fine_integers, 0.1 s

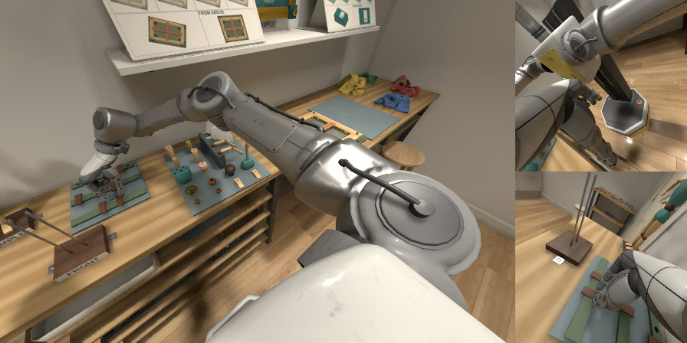R 670 108 43, -14 0 -99, 0 100 0, 3, tips 16 37 134, 17 64 136, 7 47 80, -11 43 71. L 306 362 218, 0 0 -100, 71 71 0, 104, tips 9 10 133, 25 -112 135, 6 -113 135, -11 -113 131. Base. Head -38 46. Camera 118 -48 499, 54 -43 -72, -62 -78 0
66986,10819,4266,-41,-30018,22,258,1626,3684,13446,1682,6404,13590,701,4722,8002,-1084,4348,7127,30606,36215,21793,12054,28994,23,10370,876,999,13307,2487,-11244,13485,649,-11259,13531,-1133,-11320,13130,0,0,0,-6685,8001

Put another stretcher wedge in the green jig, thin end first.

67445,10734,4159,-40,-30017,22,1292,1523,2965,13446,1585,7173,13593,699,4720,7991,-1130,4346,7094,30609,36198,21795,12053,28996,33,10370,876,999,13307,2487,-11244,13485,649,-11259,13531,-1133,-11320,13130,3,18,1,-6681,8001
